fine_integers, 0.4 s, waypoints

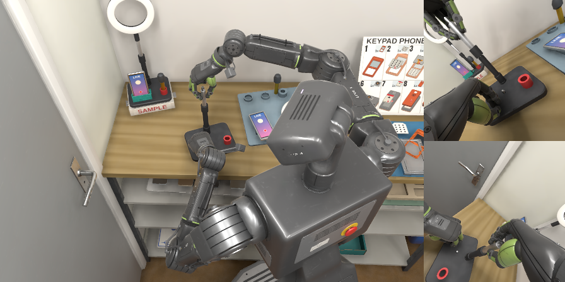R 563 28 214, 0 0 -100, 42 91 0, 9, tips 16 36 123, 23 58 125, 6 60 125, -10 40 62, -21 40 56. L 482 79 32, 29 -4 -95, -95 13 -30, 2, tips 15 -40 123, 24 -56 125, 6 -56 125, -10 -40 66, -22 -39 60. Base. Camera -313 385 1148, 57 -24 -78, -45 -89 -5
56263,2824,21383,6795,30665,30,852,1570,3574,12349,2309,5821,12491,611,6030,12542,-959,3994,6196,-2079,3972,5573,48193,7930,3156,-19259,22016,-3353,151,1529,-3991,12286,2351,-5642,12532,631,-5644,12502,-987,-3980,6617,-2152,-3892,5999,0,0,0

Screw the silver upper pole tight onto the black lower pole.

56352,3003,21383,17225,26214,7,0,1668,4938,11898,2208,5146,12260,580,5074,12141,-958,3992,5848,-2083,3996,5308,48119,7999,1602,-19383,22111,-3106,2271,1457,-1818,12697,2360,-5601,12549,631,-5646,12476,-991,-3971,6611,-2130,-3895,6011,7,16,-2
